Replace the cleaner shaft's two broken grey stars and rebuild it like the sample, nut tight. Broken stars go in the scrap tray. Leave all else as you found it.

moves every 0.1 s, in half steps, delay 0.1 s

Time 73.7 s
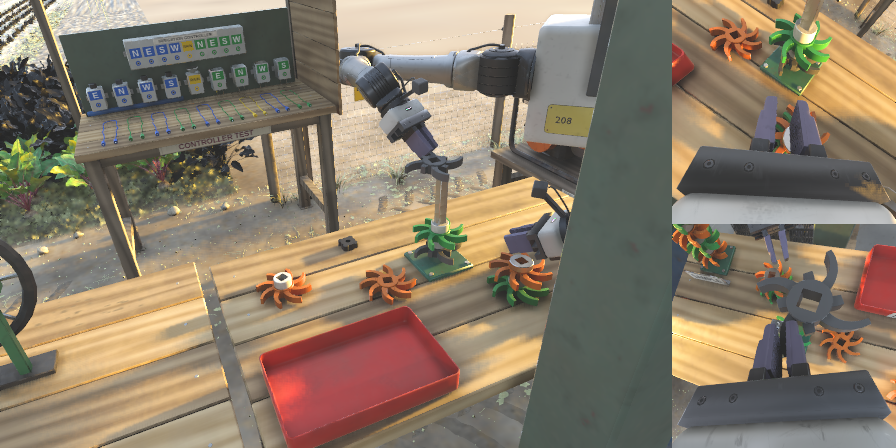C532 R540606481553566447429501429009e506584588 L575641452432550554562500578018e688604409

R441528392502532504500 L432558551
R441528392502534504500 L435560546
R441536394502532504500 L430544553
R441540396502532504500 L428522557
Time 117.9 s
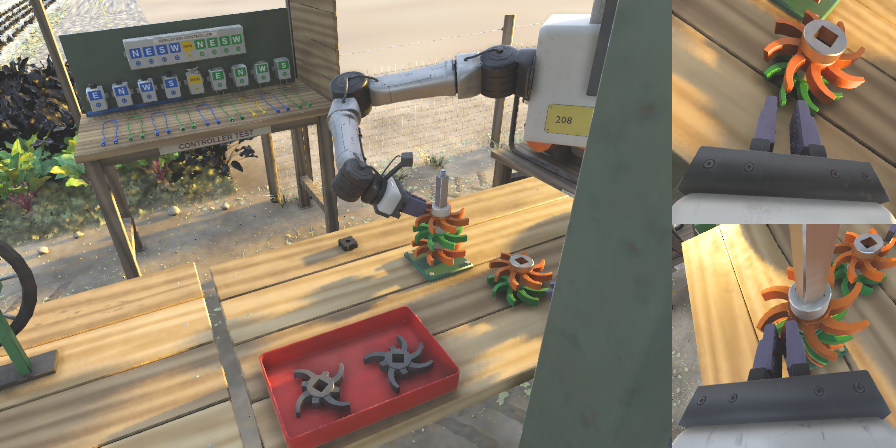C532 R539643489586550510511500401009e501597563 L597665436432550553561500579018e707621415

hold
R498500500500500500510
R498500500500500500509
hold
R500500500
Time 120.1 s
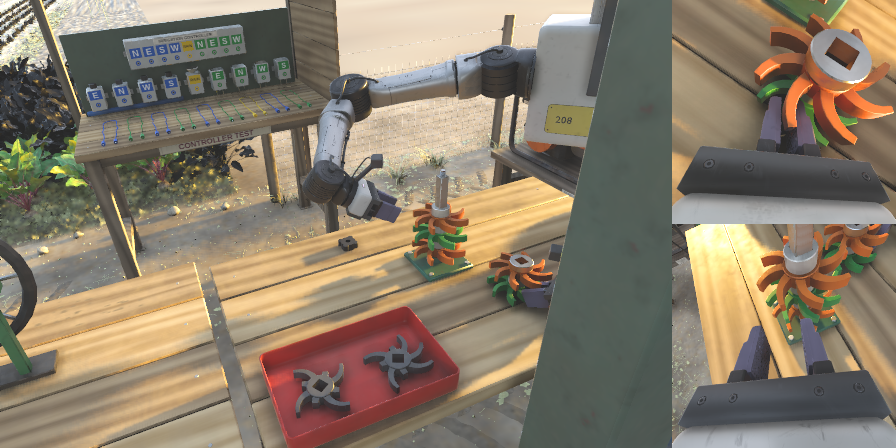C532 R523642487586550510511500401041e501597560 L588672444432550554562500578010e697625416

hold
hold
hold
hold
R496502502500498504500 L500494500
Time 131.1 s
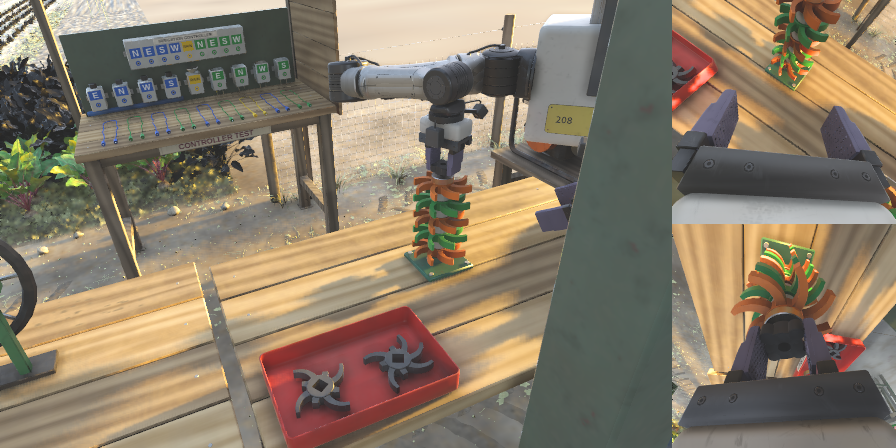C532 R548616483500600500563500423041e500583547 L589618440432550553561500579094e702591407

R498502500500622500500
R498502500500622500500
R498502500500620500500e500494502
R498500500500622500500
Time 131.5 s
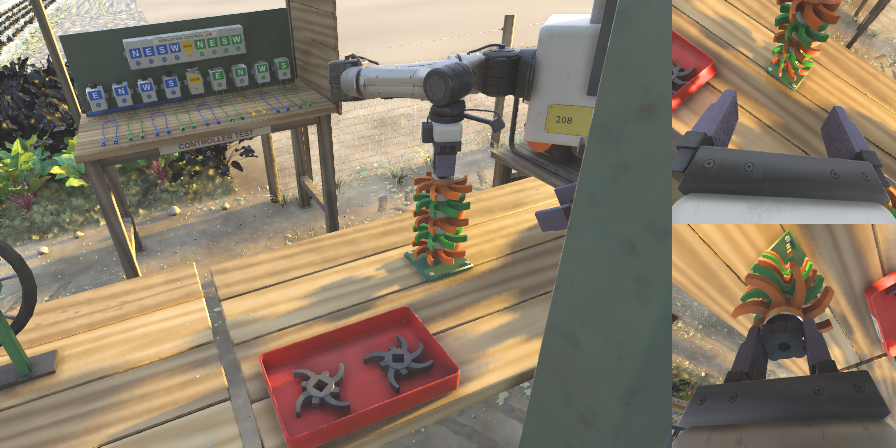C532 R548616482500600500472500404041e500582547 L589618440432550553561500579094e702591407

R498500500500622500500
R498500500502622500500
R498500500502620500500e500494500
R498500500500620500500
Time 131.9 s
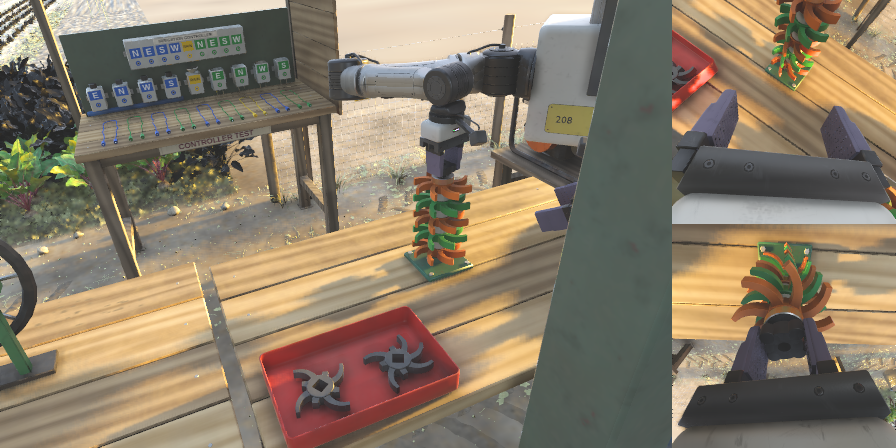C532 R548616482500600500409500459041e500581547 L589618440432550553561500579094e702591407

R498500502500620500500
R498500502500620500500e500490504
R498500502500620500500
R498500502500620500500
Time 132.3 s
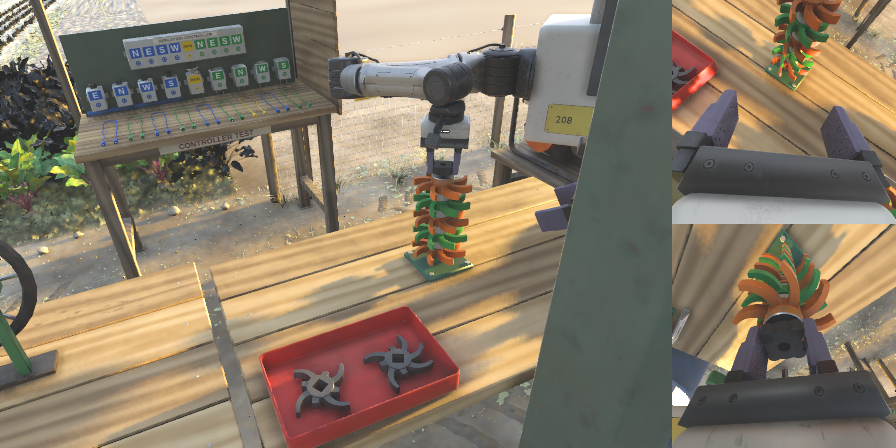C532 R548616482500600500405500533041e500580548 L589618440432550553561500579094e702591407

R498500502500618500500
R498500502500620500500
R498500502500620500500e502494500
R498500502500620500500
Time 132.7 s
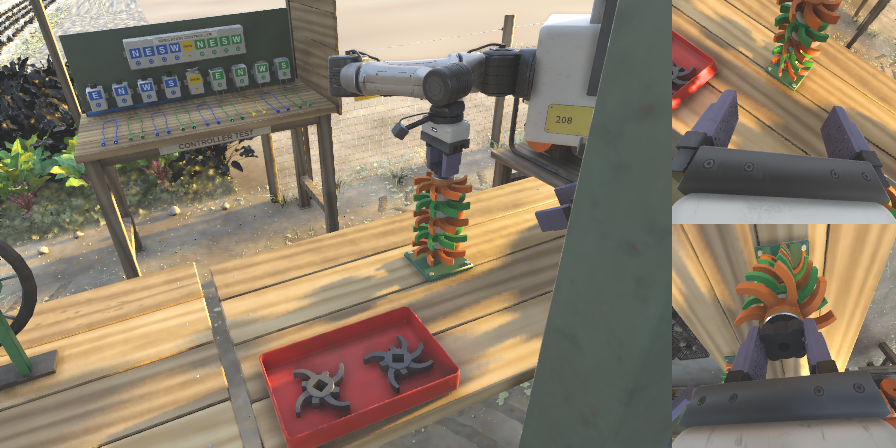C532 R548616482500600500474500596041e500579548 L589618440432550553561500579094e702591407

R500500500500620500500
R500500500500612500500
R500500500500570500500e498494504
R498500500500528500500
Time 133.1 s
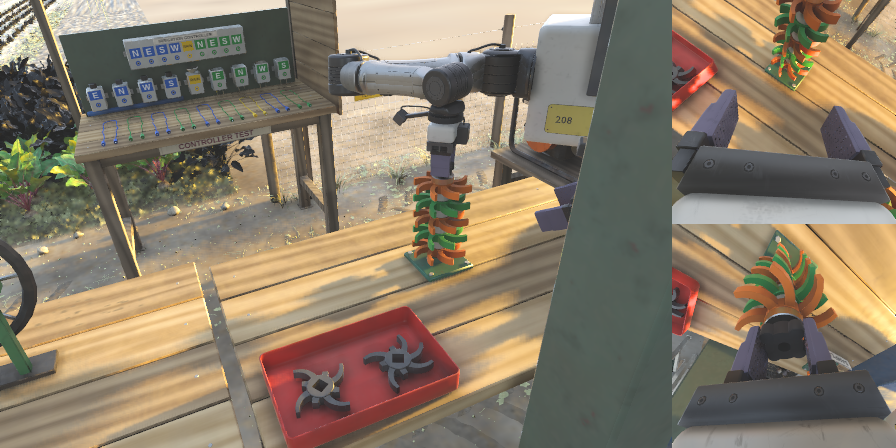C532 R548616483500600500545500589041e500579548 L589618441432550553561500579094e702591407

hold
hold
R498500500500496500519
R498500500500486500500
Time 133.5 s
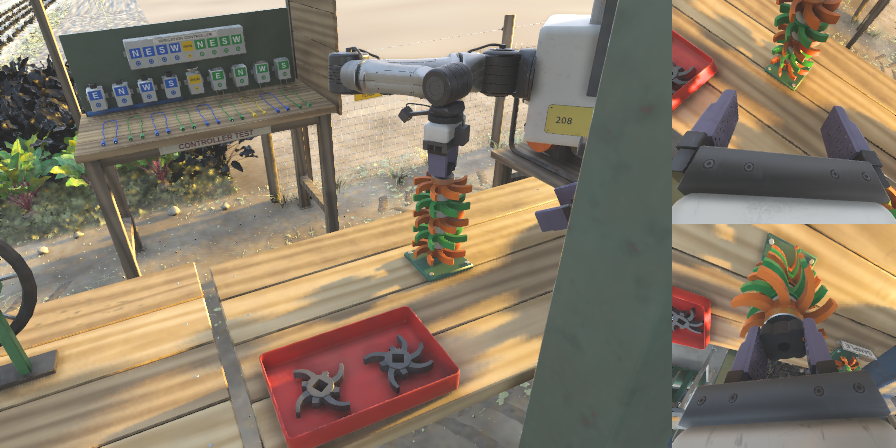C532 R548616483500600500555500583041e500578548 L589618440432550553561500579094e702591407

R500500500500446500500
R500500500500402500500
R500500500500378500500
R500500500500376500500e500500500
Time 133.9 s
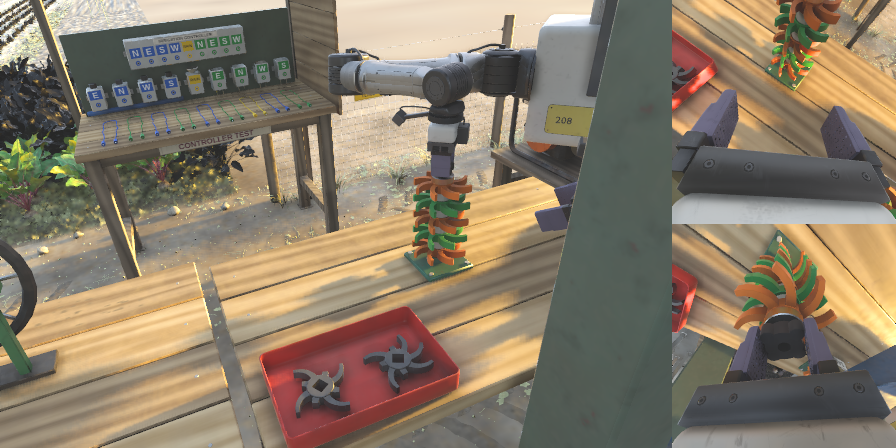C532 R548616483500600500522500598047e500579548 L589618440432550553561500579094e702591407

R500500500500376500500
R500500500500378500500
R500502500500378500500
R500500500500376500500e500504500
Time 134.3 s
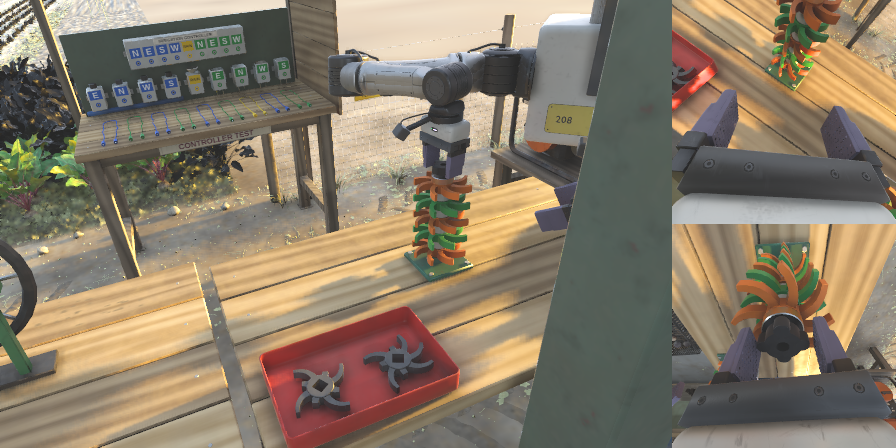C532 R548616483500600500438500579060e500580548 L589618440432550553561500579094e702591407

R500500500500376500500
R500498500500376500500
R500500500500376500500e500502500
R500500500500378500500
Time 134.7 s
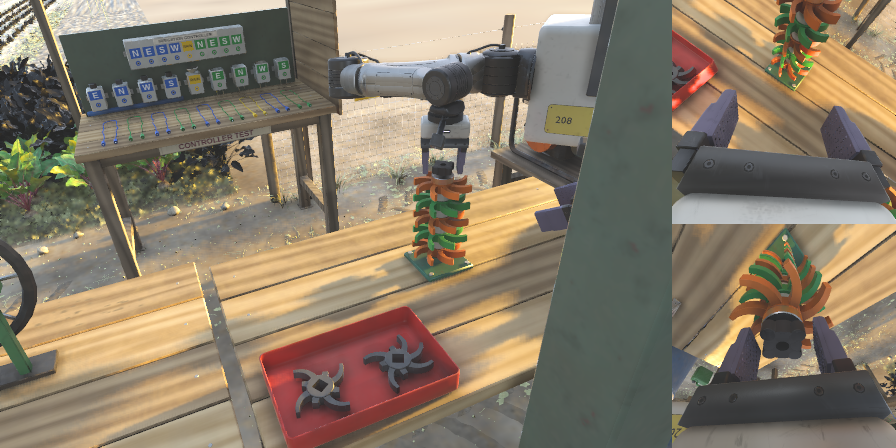C532 R548616483500600500400500501060e500581548 L589618440432550553561500579094e702591407

R500500500500378500500
R500500500500376500500
R500500500500376500500e502500498
R500500500500376500500
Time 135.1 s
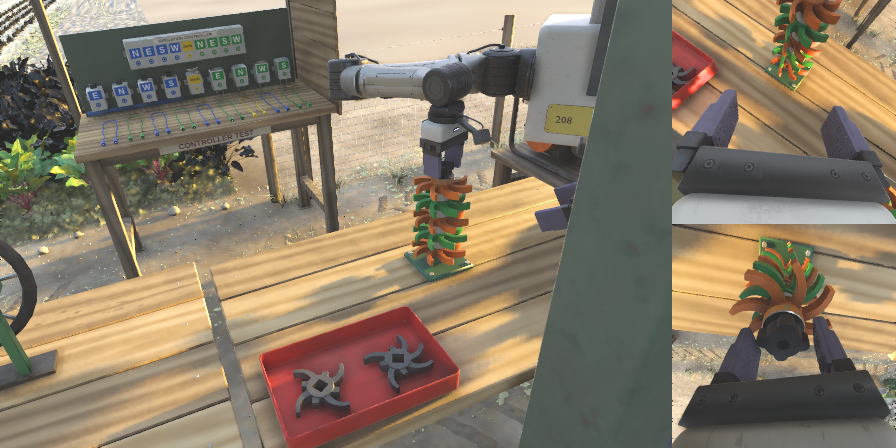C532 R548616483500600500444500417060e500582548 L589618440432550553561500579094e702591407

R500498500500378500500
R500500500502376500500
R500500500500376500500e502500498
R500500500500378500500
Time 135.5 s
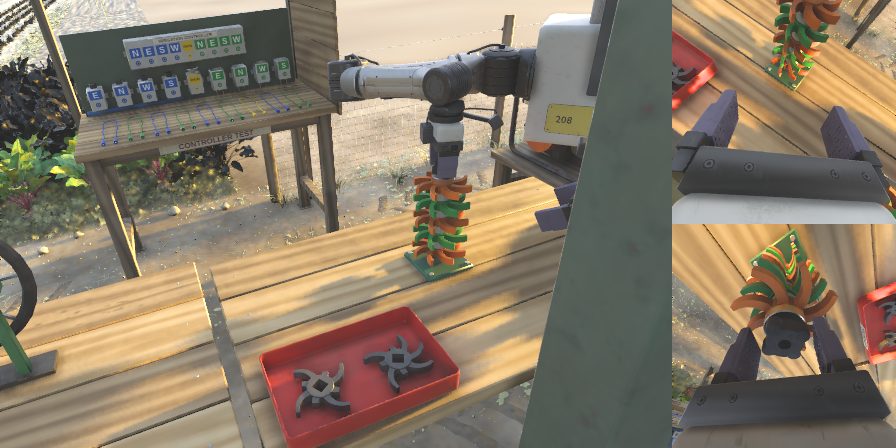C532 R548616483500600500519500402060e500583547 L589618440432550553561500579094e702591407

R500500500500378500500
R500500500500378500500
R500500500500376500500e502500500
R500500500500376500500
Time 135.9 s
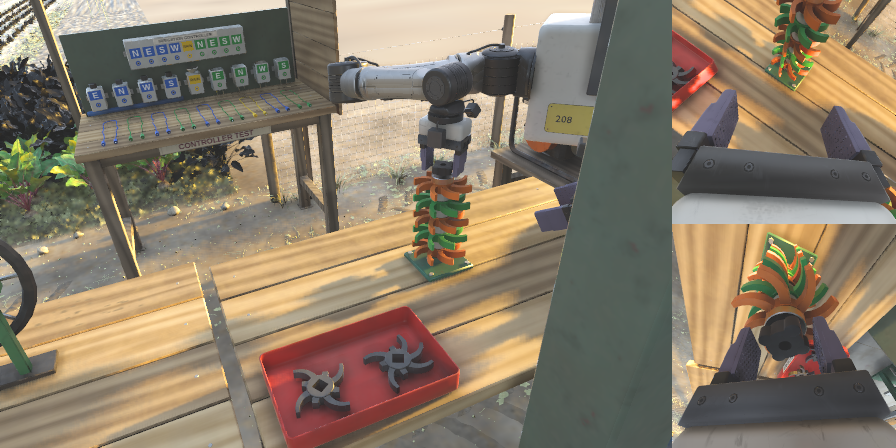C532 R548616483500600500588500452060e500583547 L589618440432550553561500579094e702591407

R500500500500378500500
R500500500500386500500
R500500500500426500500
hold
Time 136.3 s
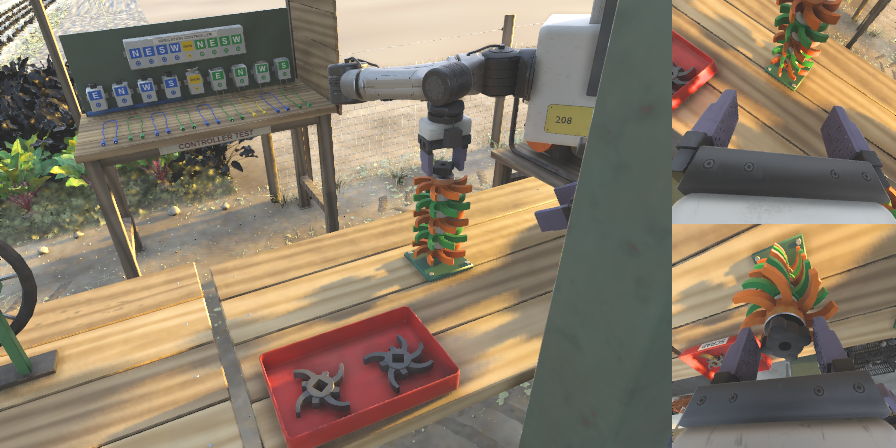C532 R548616483500600500590500543060e500585547 L589618440432550553561500579094e702591407

hold
R500500500500500500500
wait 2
R500500500500504500460
R500500500500516500460
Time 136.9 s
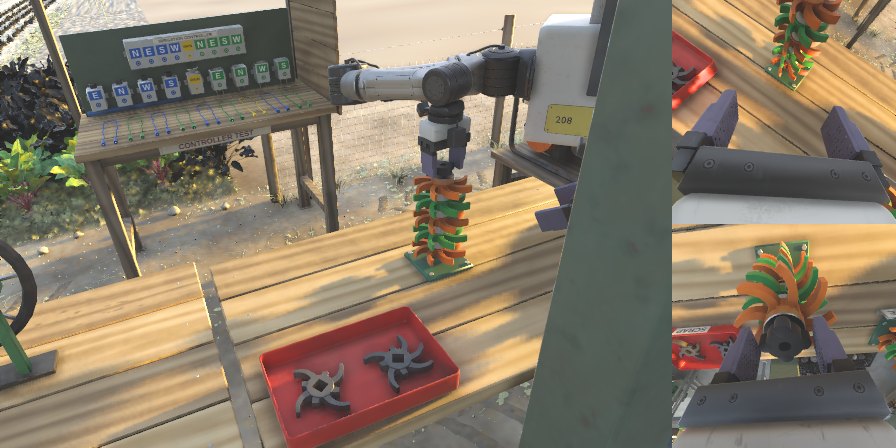C532 R548616483500600500588500548060e500585547 L589618440432550553561500579094e702591407

R500500500500556500460e500494498
R500500500500598500460
R500500498500618500460
R498500498500622500490e500492500 Le500502500
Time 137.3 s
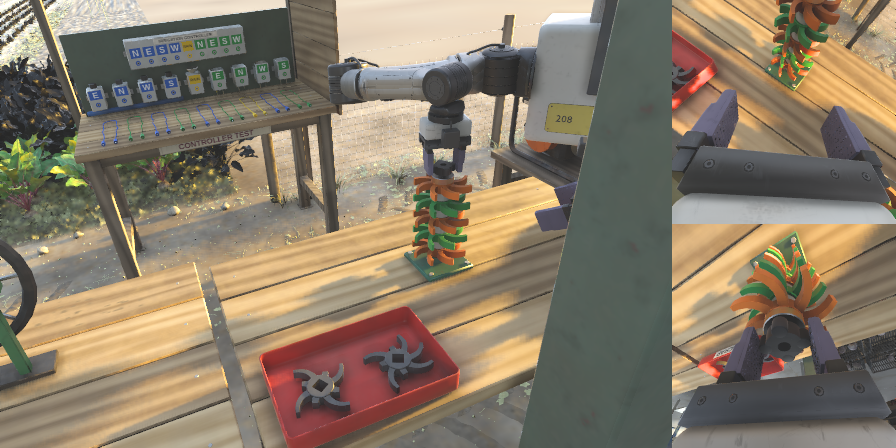C532 R548616483500600500600500501051e500584547 L589618440432550553561500579094e702590407

R498500498500624502490
R498500498500626502490
R498500498500626500500
R496498498500626500500e500492502 Le500502500
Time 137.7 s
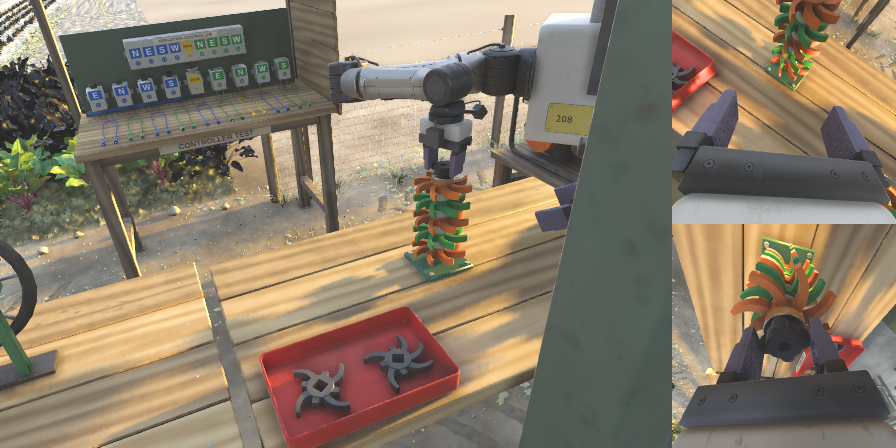C532 R548616483500600500555500416051e500583547 L589618440432550553561500579094e702591407

R496498498500624500500
R496498500500624500500
R496498500502624500500
R496498500502624500500e500490502
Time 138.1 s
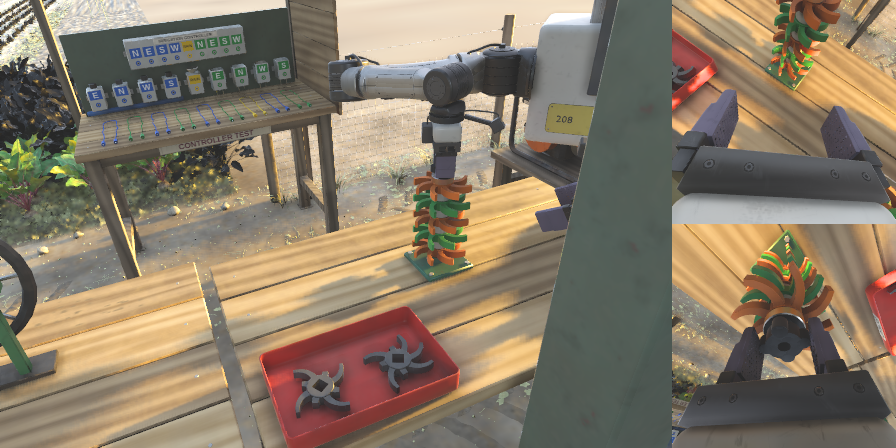C532 R548616482500600500480500402051e500582547 L589618440432550553561500579094e702591407

R496498500502624500500
R496498502502624500500
R496498502502626500500
R496498502502626500500
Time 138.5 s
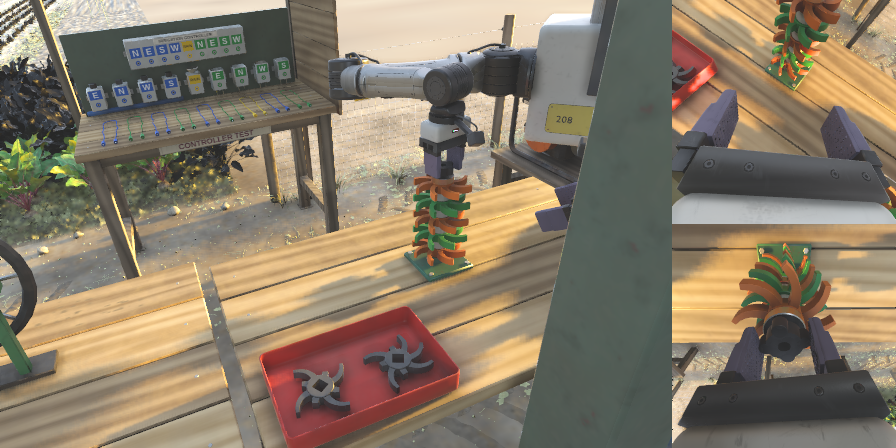C532 R548616482500600499407500464051e500581548 L589618440432550553561500579094e702591407

R498498502502624500500e498490504
R498498502502624500500
R498498502502624500500
R498498502500624500500
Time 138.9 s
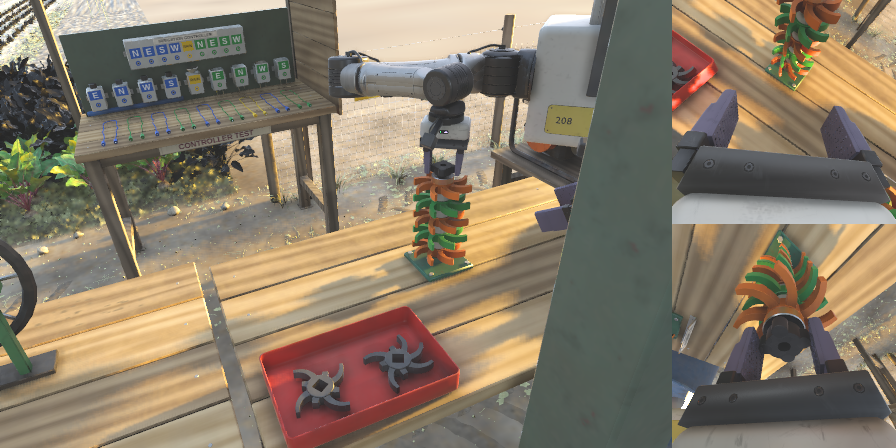C532 R548616482500600500409500541051e500580548 L589618440432550553561500579094e702591407

R500498502500624500500
R500498502500624498500e500490504
R500498502500624498500
R500498502500624500500
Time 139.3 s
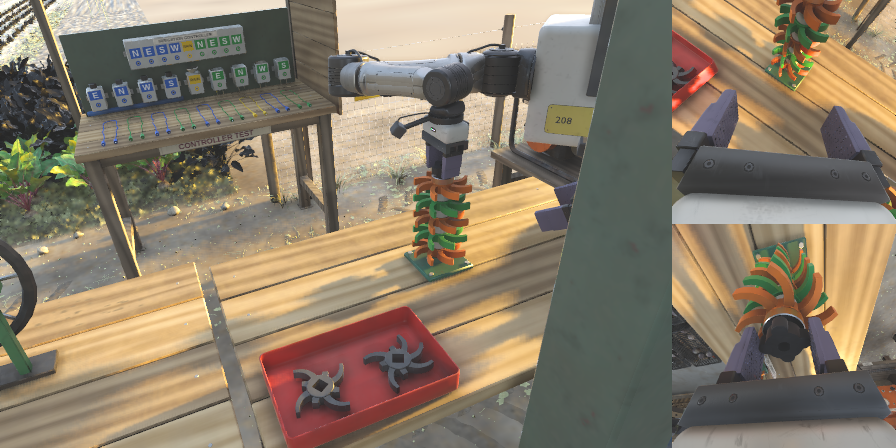C532 R548616482500600500474500597051e500579548 L589618440432550553561500579094e702591407

R500498502500624500500
R500498500500618500500
R500498500500576500500e498492504
R500498500500530500500
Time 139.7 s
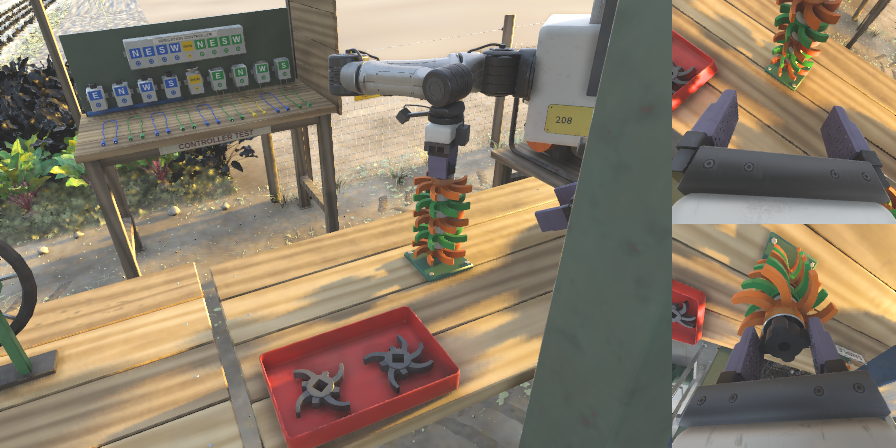C532 R548616483500600500555500584051e500579548 L589618440432550553561500579094e702591407

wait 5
R500496498
hold
hold
R500496498500496500510
R500496500500484500506
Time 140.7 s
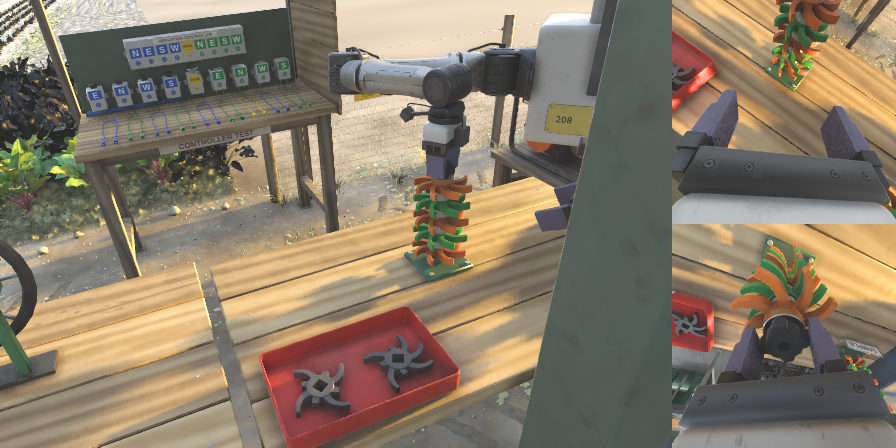C532 R548616483500600501559500581051e500578548 L589618441432550553561500579094e702591407

R500496500500448500500
R500498500500408500500
R500502500500388500500
R500500500500384500500e500500500
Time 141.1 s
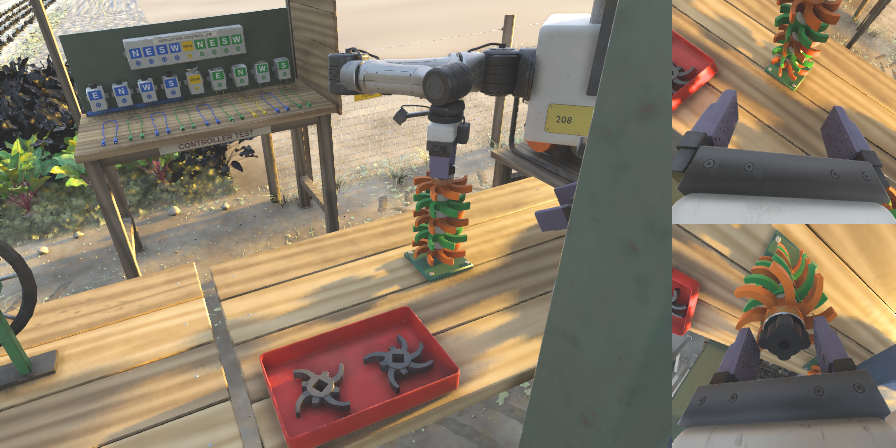C532 R548616482500600500527500596061e500578548 L589618440432550553561500579094e702591407

R500500500500384500500
R500500500500384500500
R500502500500384500500
R500500500500384500500
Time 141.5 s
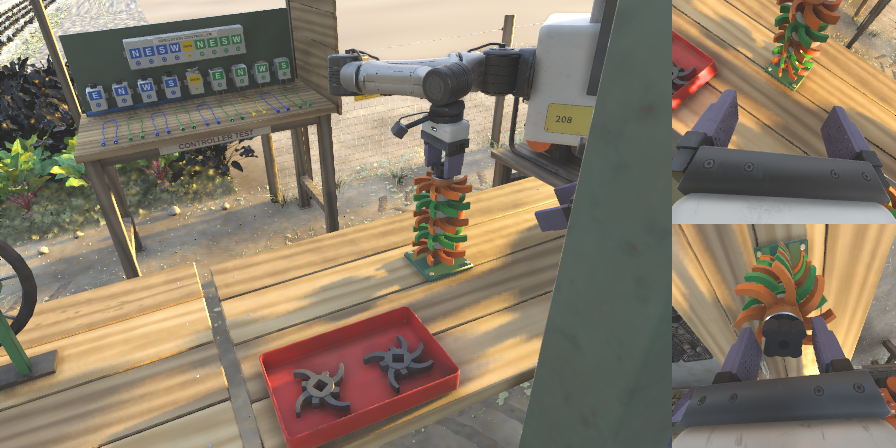C532 R548616482500600500447500585057e500579548 L589618440432550553561500579094e702591407

R500500500500384500500e502500498
R500500500500384500500
R500500500500384500500
R500500500500384500500
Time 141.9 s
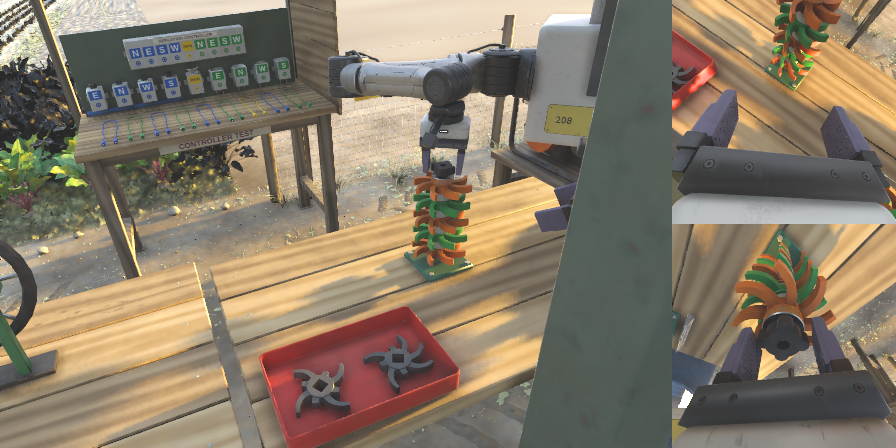C532 R548616482500600500400500507057e500581548 L589618440432550553561500579094e702591407

R500500500500384500500e500502500
R500500500500384500500
R500500500500384500500
R500500500500384500500
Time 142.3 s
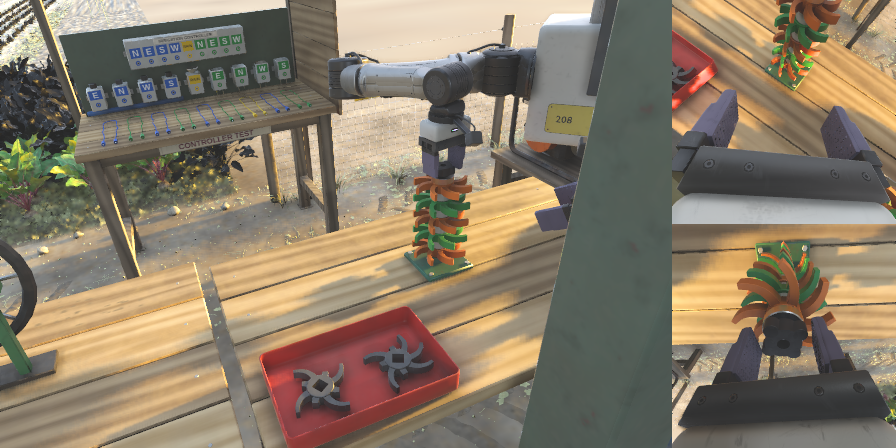C532 R548616482500600500428500431057e500582547 L589618440432550553561500579094e702591407

R500500500500384500500e502500498
R500500500500384500500
R500500500500384500500
R500500500500384500500
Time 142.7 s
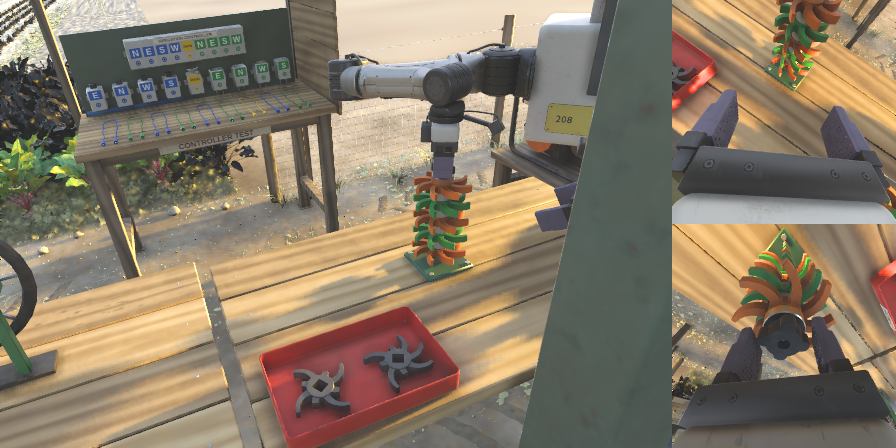C532 R548616482500600500492500400057e500582547 L589618440432550553561500579094e702591407

R500500500502384500500e500502498
R500500500500384500500
R500500500500384500500
R500500500500384500500
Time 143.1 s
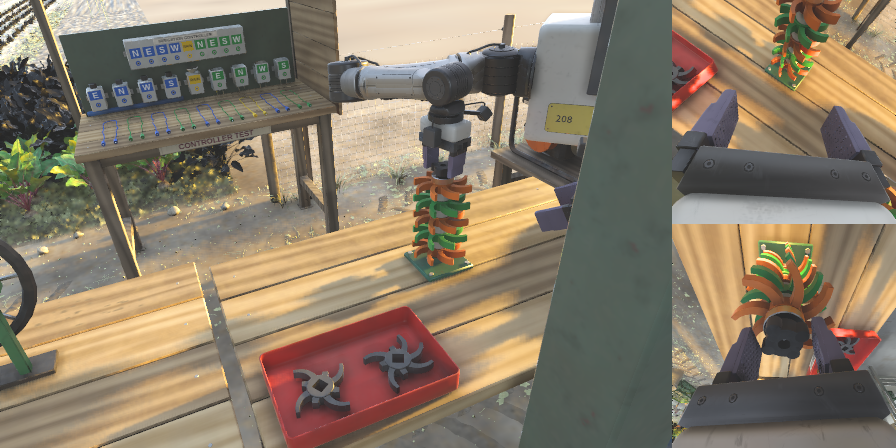C532 R548616482500600500569500428057e500583547 L589618440432550553561500579094e702591407

R500500500500384500500e500500500 Le502500500
R500500500500384500500
R498500500500384500500
R500500500500392500500
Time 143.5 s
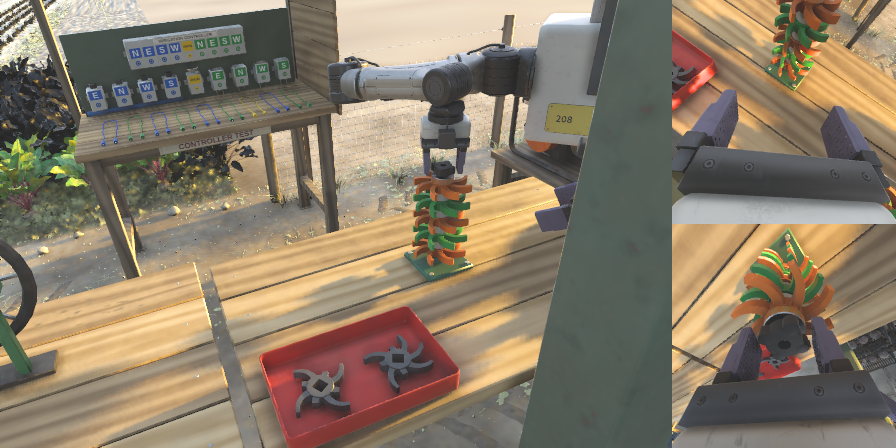C532 R548616482500600500600500502057e500584547 L589618440432550553561500579094e702591407

R500500500500430500500
hold
R500500500500496500500
hold
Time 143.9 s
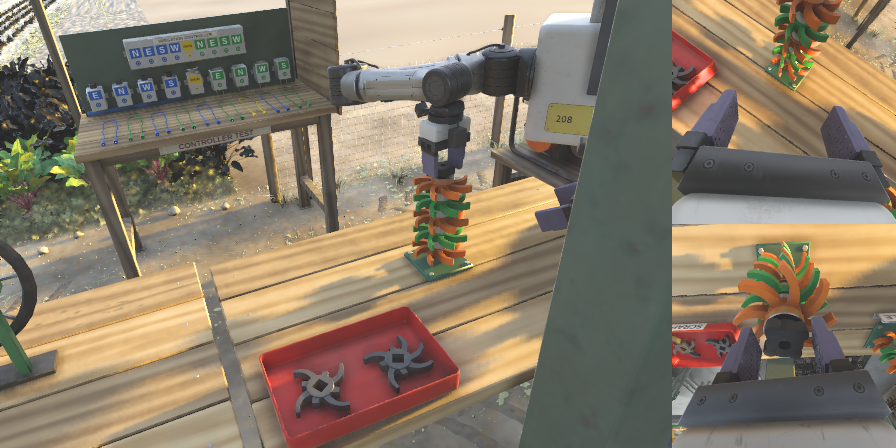C532 R548616482500600500585500552057e500585547 L589618440432550553561500579094e702591407

R500500500500500500460
R500500500500504500460
R500500500500516500460
R500500500500552500500e498492500
R500500500500590500460
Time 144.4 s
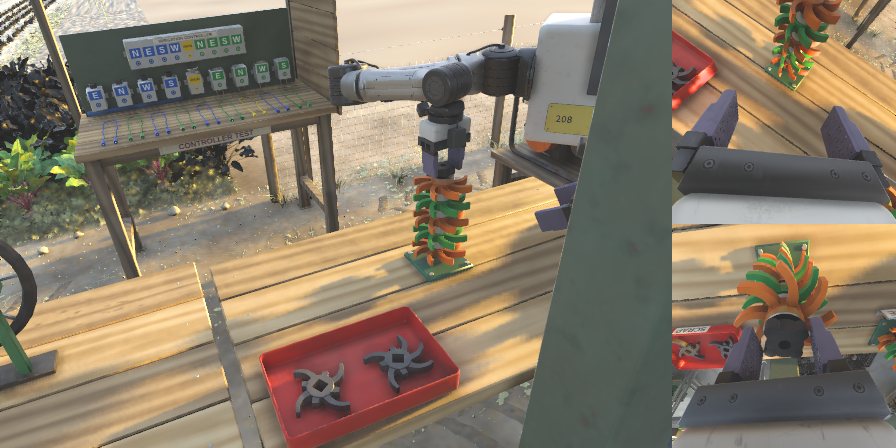C532 R548616482500600500590500545050e500585547 L589618440432550553561500579094e702591407

R498500498500612500460
R498500498500616500460
R498500498500618502500e500492502 Le502500500
R498500498500618502500
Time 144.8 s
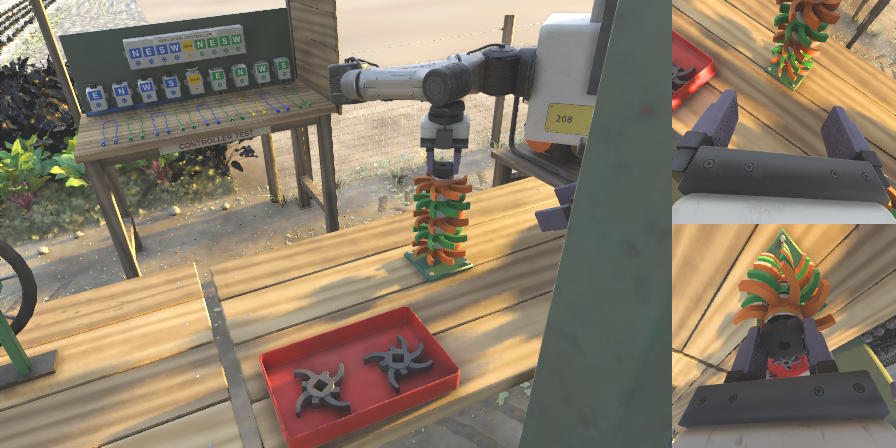C532 R548616483500600500591500458041e500583547 L589618441432550553561500579094e702591407

R498500498500618500500
R498500498500616500500
R498500498500616502500e500492500
R496500500500616502500
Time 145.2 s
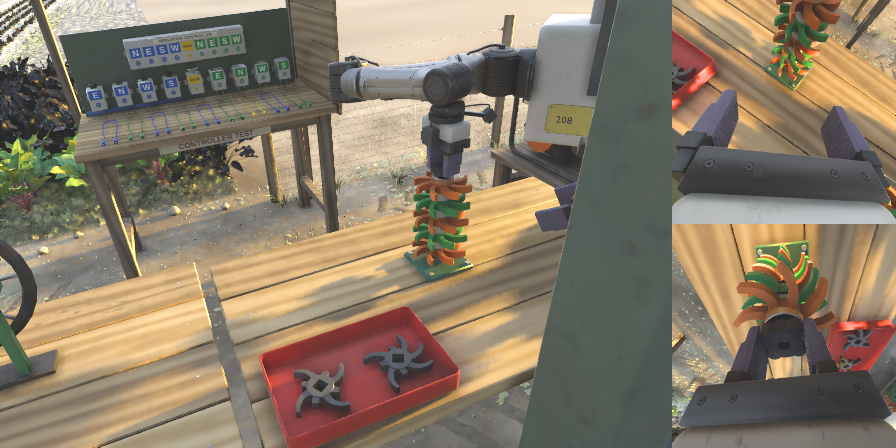C532 R548616482500600500539500408041e500583547 L589618440432550553561500579094e702591407

R496500500500618500500
R496500500500618500500
R496500500500616500500e502492500
R496500500500616500500
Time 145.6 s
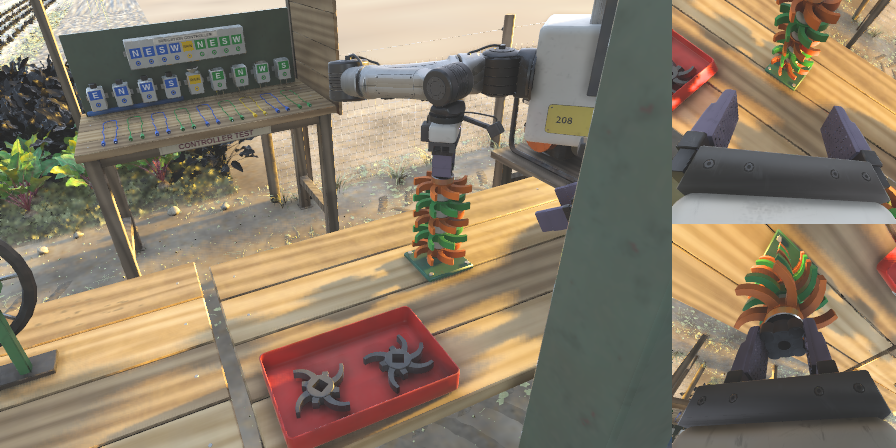C532 R548616482500600500458500409041e500582547 L589618440432550553561500579094e702591407

R496500500500616500500
R498500500502618500500
R498500502502618500500
R498500502500616500500e500490504
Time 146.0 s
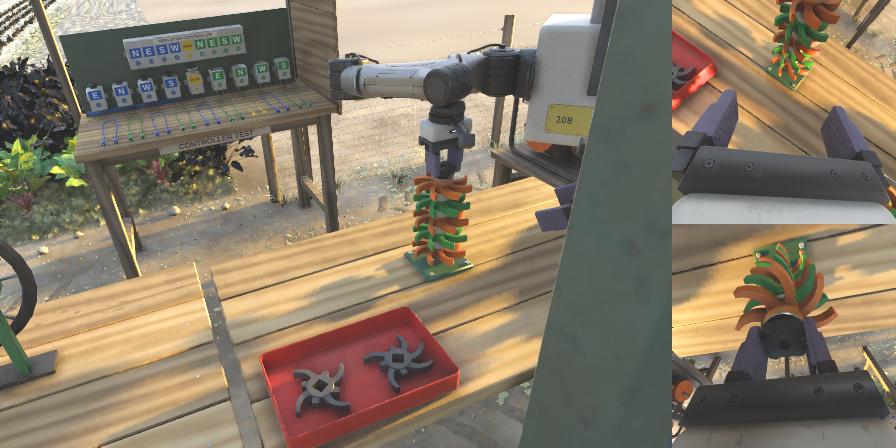C532 R548616482500600500402500481041e500581547 L589618440432550553561500579094e702591407

R498500502500616500500
R498500502500616500500
R498500502500616500500
R498500502500618500500
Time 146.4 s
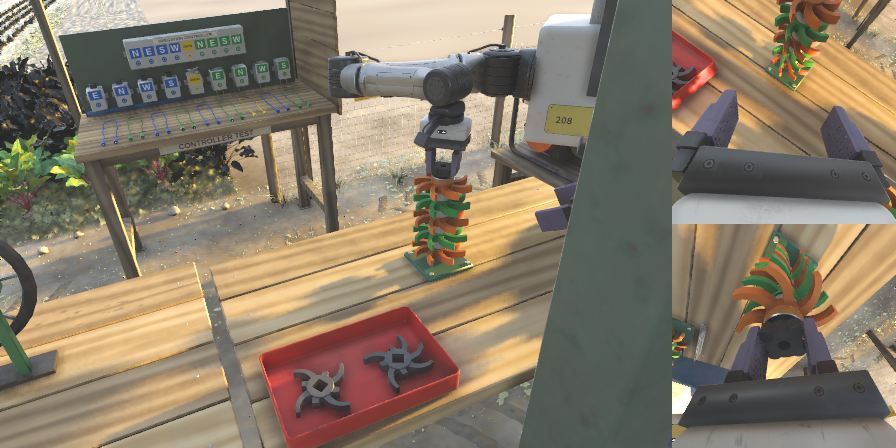C532 R548616482500600500414500551041e500580548 L589618440432550553561500579094e702591407

R500500502500618500500e500492502
R500500502500616500500
R500500500500616500500
R500500500500616500500
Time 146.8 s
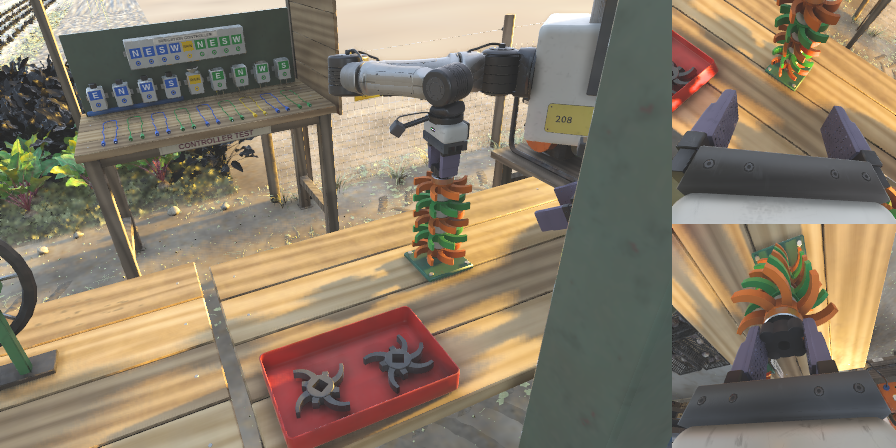C532 R548616482500600500481500598041e500579548 L589618440432550553561500579094e702591407

R500500500500616500500e500492502
R500500500500610500500
R500498500500570500500
R500498500500528500500
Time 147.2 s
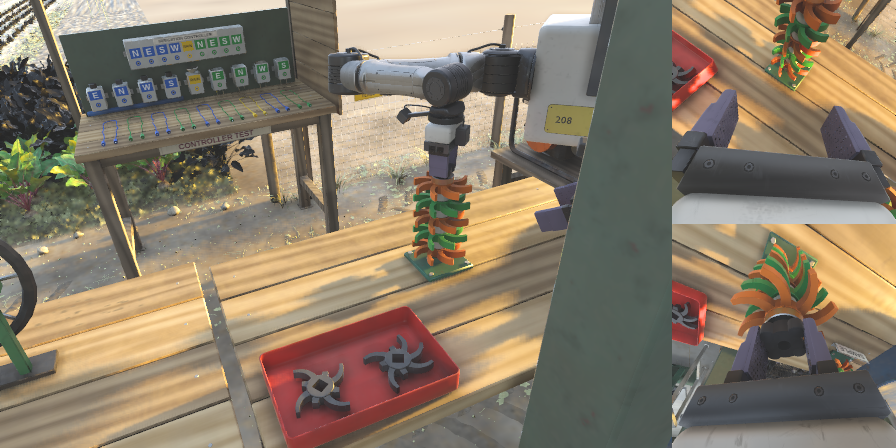C532 R548616483500600500556500583041e500578548 L589618440432550553561500579094e702591407

hold
hold
R500498500500496500516
R500498500500484500500
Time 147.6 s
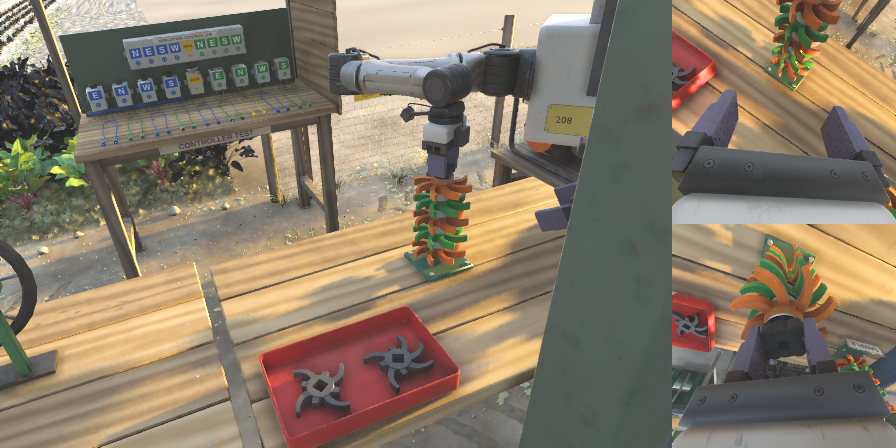C532 R548616483500600500560500580041e500578548 L589618440432550553561500579094e702591407

R500498500500446500500
R500500500500408500500
R500502500500388500500e500502500
R500500500500386500500
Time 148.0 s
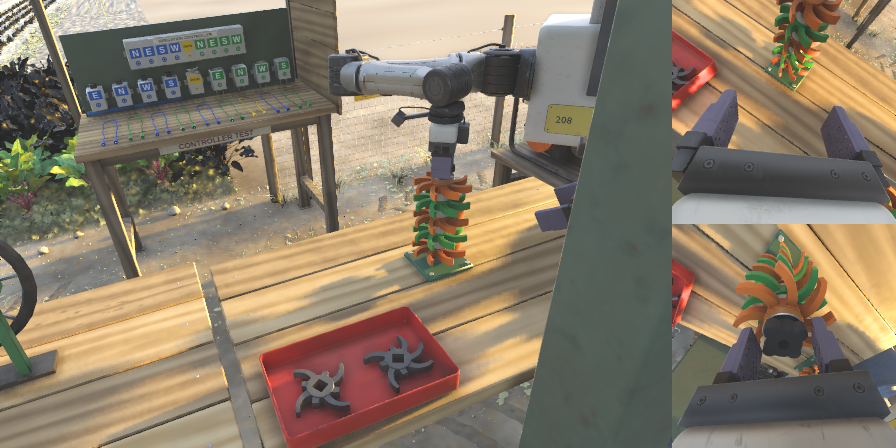C532 R548616483500600500518500598057e500579548 L589618440432550553561500579094e702591407

R500500500500384500500
R500500500500384500500
R500500500500384500500e500502500
R500500500500384500500
